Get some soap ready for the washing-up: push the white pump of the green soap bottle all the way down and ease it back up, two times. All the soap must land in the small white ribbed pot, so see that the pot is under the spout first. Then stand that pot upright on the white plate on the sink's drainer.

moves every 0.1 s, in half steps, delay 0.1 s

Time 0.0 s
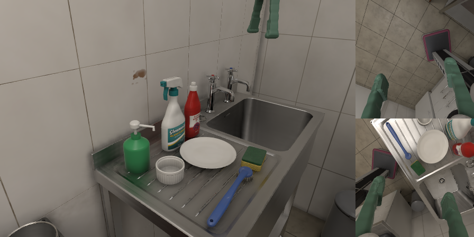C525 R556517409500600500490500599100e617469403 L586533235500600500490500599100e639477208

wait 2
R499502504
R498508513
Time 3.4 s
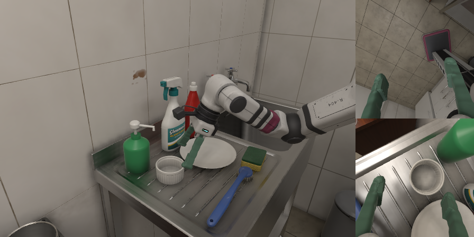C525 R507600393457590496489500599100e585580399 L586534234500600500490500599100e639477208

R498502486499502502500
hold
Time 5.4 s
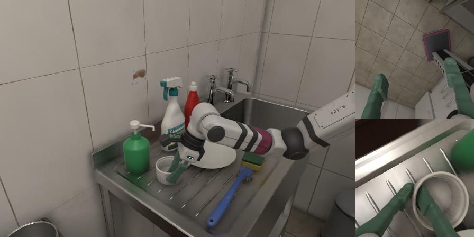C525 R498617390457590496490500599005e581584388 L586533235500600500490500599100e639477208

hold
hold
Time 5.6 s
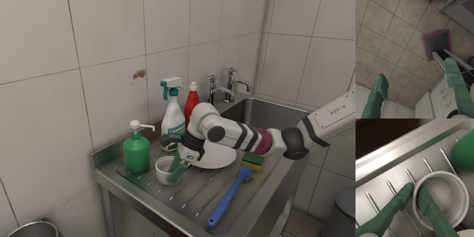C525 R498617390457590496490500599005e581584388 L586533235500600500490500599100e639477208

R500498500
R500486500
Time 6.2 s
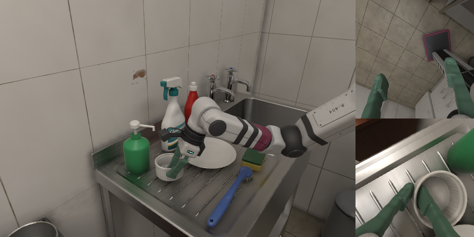C525 R498612390457590495490500599005e581583389 L585533235500600500490500599100e639477208

hold
hold
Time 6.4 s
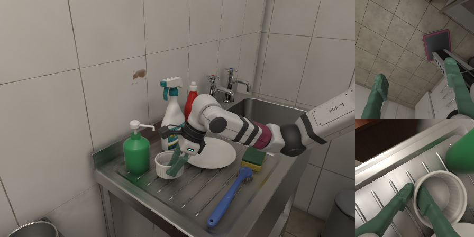C525 R498611390457590495490500599005e580582390 L586533235500600500490500599100e639477208

hold
R493504520503508502500
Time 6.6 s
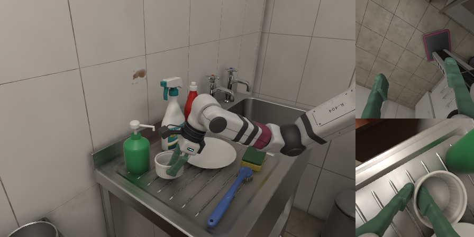C525 R498611390457590495490500599005e580582390 L585534235500600500490500599100e639477208

R486510539508514503500
R479516539509514501500
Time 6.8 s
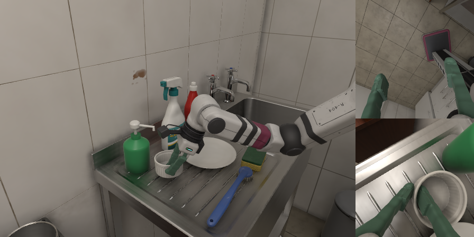C525 R497612393456590498494499600005e580582390 L585534234500600500490500599100e639477208

R474520528506512502500
R479520515
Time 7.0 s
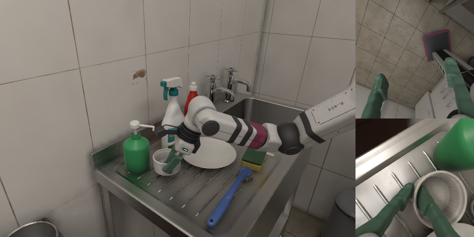C525 R495614397456590503498496600005e579581390 L586533235500600500490500599100e639477208

R489518505502502501526
R498510499
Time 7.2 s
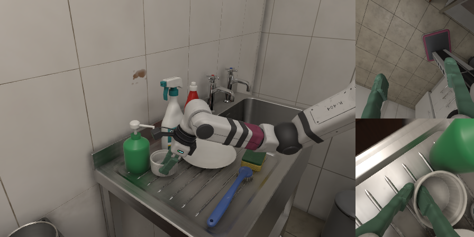C525 R492617399455589504500496600005e577580388 L585534235500600500490500599100e639477208

hold
hold
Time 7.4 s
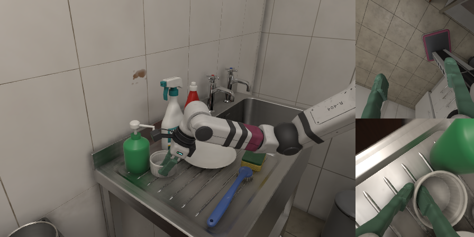C525 R492617398455589504500495600008e577581388 L586533234500600500490500599100e639477208

R500502500
hold
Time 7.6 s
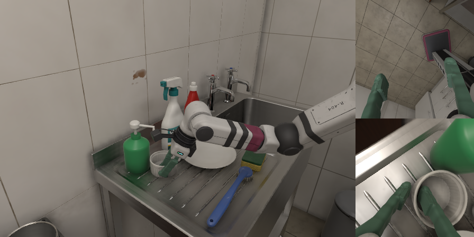C525 R492617398455589504500495600020e577581388 L586533234500600500490500599100e639477208

hold
hold
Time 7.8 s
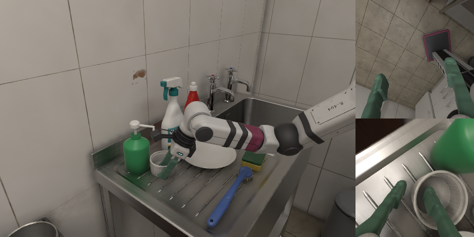C525 R492618398455589504500495600032e577581388 L585534235500600500490500599100e639477208

hold
hold
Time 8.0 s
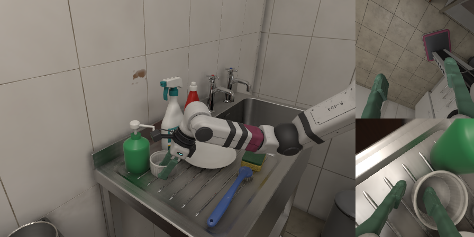C525 R492618398455589504500495600032e577581388 L586534235500600500490500599100e639477208

R513476499
R523450499500500500468
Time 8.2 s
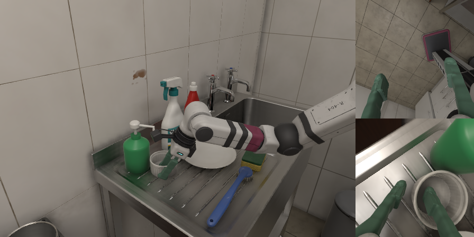C525 R493616398455589504500495600032e577581389 L585534234500600500490500599100e639477208

R523428499500502500500
R517414500499506502500
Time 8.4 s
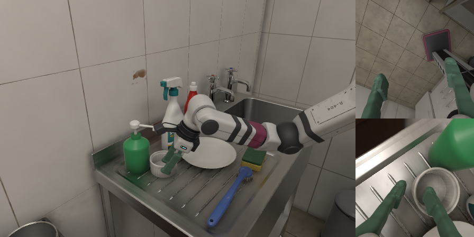C525 R496608398455589505501495600032e578580391 L585534235500600500490500599100e639477208

R508404499498508503500
R497400500498508506500
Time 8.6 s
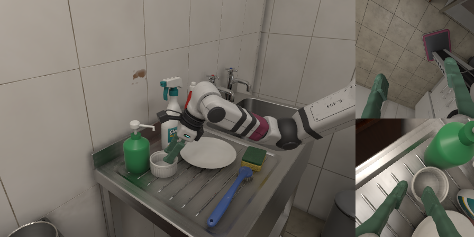C525 R497598398454588506504496600019e577578394 L586533235500600500490500599100e639477208

R480402510497510508500
R463412520497512508500
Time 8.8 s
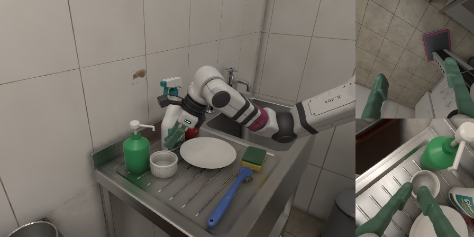C525 R495587399451587507508497600002e574573396 L586534234500600500490500599100e639477208

R440436531498512506500
R422460542500512507500
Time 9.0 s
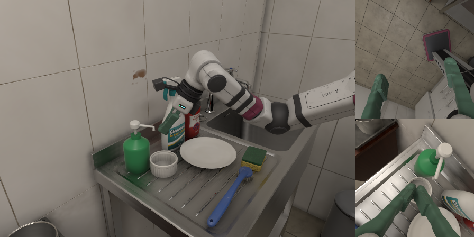C525 R489580402450586508512498599000e568566396 L586533235500600500490500599100e639477208

R411480547499512509500
R413494545499510509500
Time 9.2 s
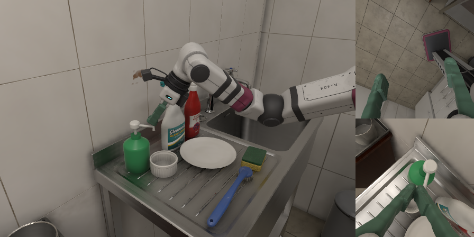C525 R480577407448585509517499599000e562559393 L586533235500600500490500599100e639477208

R428500537500508507500
R448500527501506506500
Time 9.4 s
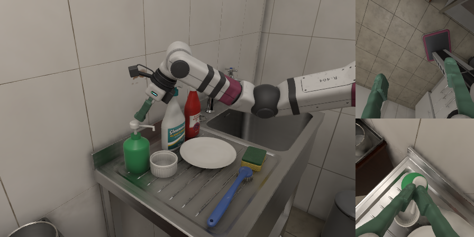C525 R471577411447584510520501598000e557552390 L585534235500600500490500599100e639477208

R474498516
R491498506
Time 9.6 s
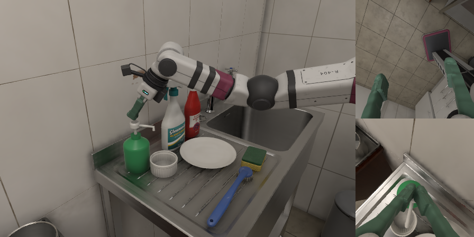C525 R468577413446583511521501598000e555548388 L585534235500600500490500599100e639477208

R499500502
hold
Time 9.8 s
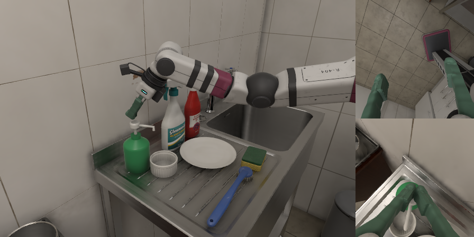C525 R468577413446583511521501598000e554547387 L586534234500600500490500599100e639477208

R500504500
R500514500
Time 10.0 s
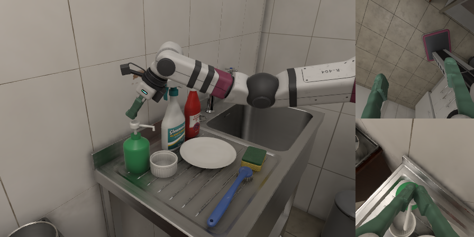C525 R468577413445583511521500598000e554547387 L586533235500600500490500599100e639477208

R500522500
R500526500
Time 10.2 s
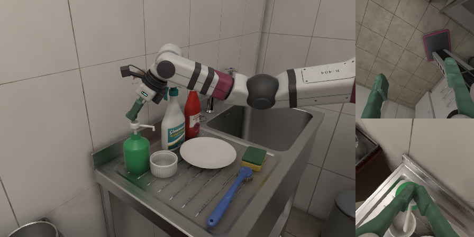C525 R468580414445583512521500598000e554548387 L585534235500600500490500599100e639477208

R500526500
R500526500
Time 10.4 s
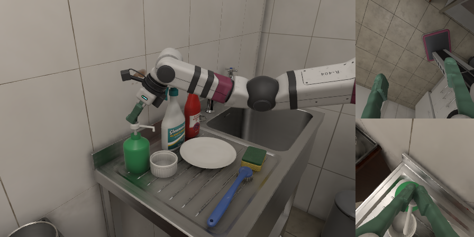C525 R468581414445583512521500598000e555549387 L586533234500600500490500599100e639477208

R500534500
R500540500
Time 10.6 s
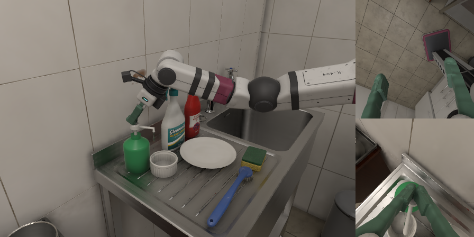C525 R468582414444582512521500598000e555550387 L586533234499600500490500599100e639477208

R500544500
R500546500
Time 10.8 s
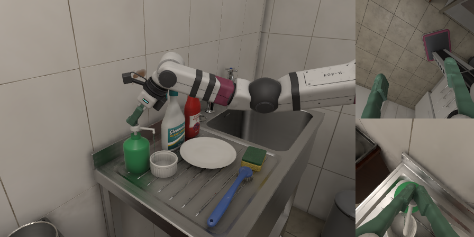C525 R468583414443581513521500598000e555550387 L587533234499600500490500599100e639477208

R500546500
hold
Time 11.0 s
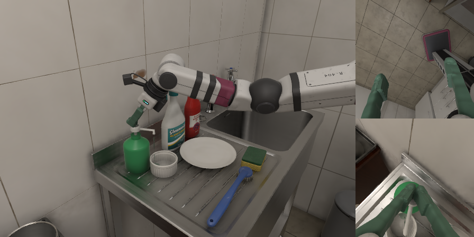C525 R468584413443581513521500598000e555550387 L587533234499600500490500599100e639477208

hold
hold
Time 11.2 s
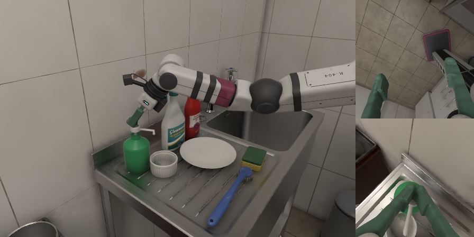C525 R468584413443581513521500598000e555551387 L587534234499600500490500599100e639477208

hold
hold
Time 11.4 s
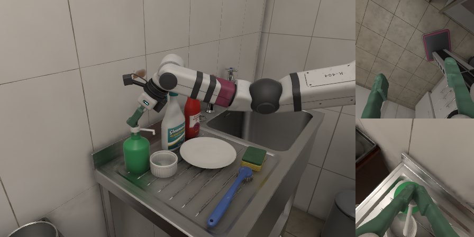C525 R468584413443581513521500598000e555551387 L587534234499600500490500599100e639477208

hold
hold
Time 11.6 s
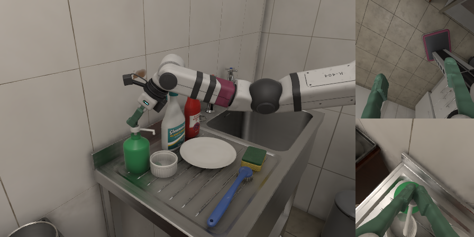C525 R468584413443581513521500598000e555551387 L587533234499600500490500599100e639477208

hold
R500534500
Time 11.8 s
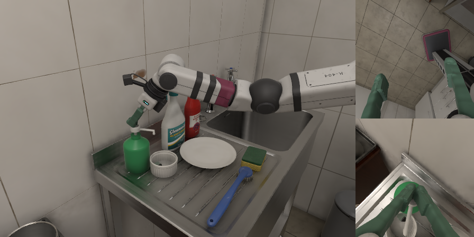C525 R468584413443581513521500598000e555551387 L587533234499600500490500599100e639477208

R500524500
R500514500
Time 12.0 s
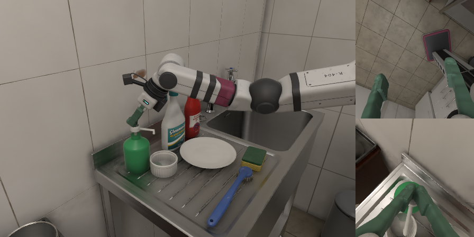C525 R468583414443581512521500598000e555550387 L587533234499600500490500599100e639477208

R500506500
R500500500
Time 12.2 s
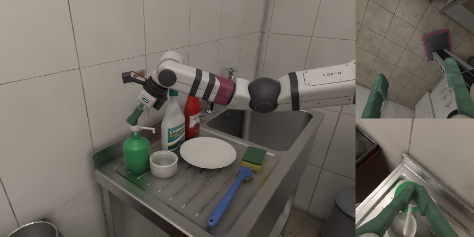C525 R468582414444582512521500598000e555549387 L586533234500600500490500599100e639477208

R500494500
R500490500
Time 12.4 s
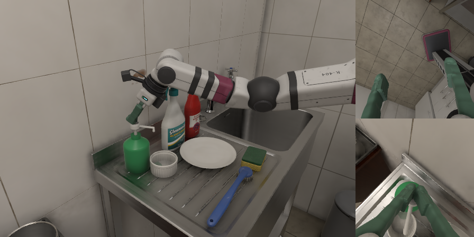C525 R468581414445583512521500598000e555549387 L586533234500600500490500599100e639477208

R500488500
hold
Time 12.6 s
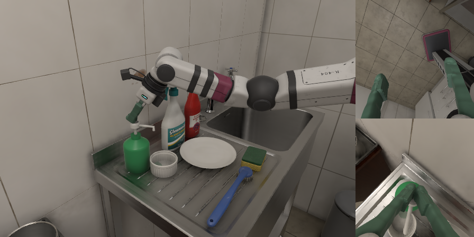C525 R468580414445583512521500598000e554548387 L585533235500600500490500599100e639477208

R500500500
R500514500
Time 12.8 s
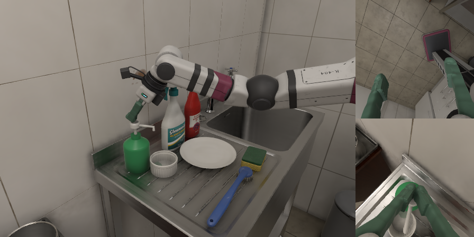C525 R468580414445583512521500598000e554548387 L586533235500600500490500599100e639477208

R501524498
R500528500
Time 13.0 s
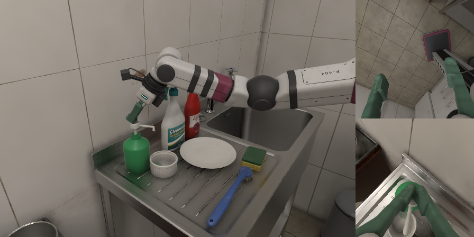C525 R468581414445583512521500598000e555549387 L586533234500600500490500599100e639477208

R500534500
R500538500
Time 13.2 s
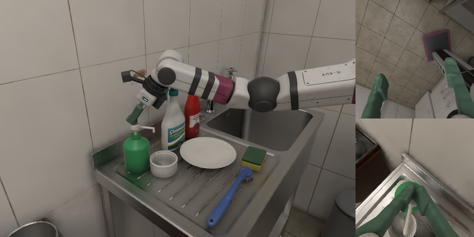C525 R468582414444582512521500598000e555549387 L586533234499600500490500599100e639477208

R500544500
R500544500
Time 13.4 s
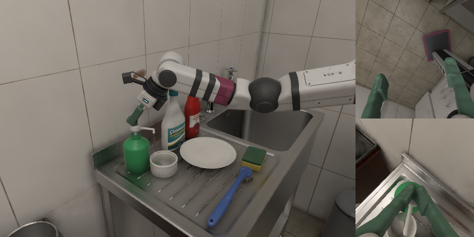C525 R468583414443581512521500598000e555550387 L587533234499600500490500599100e639477208

R500544500
R500544500
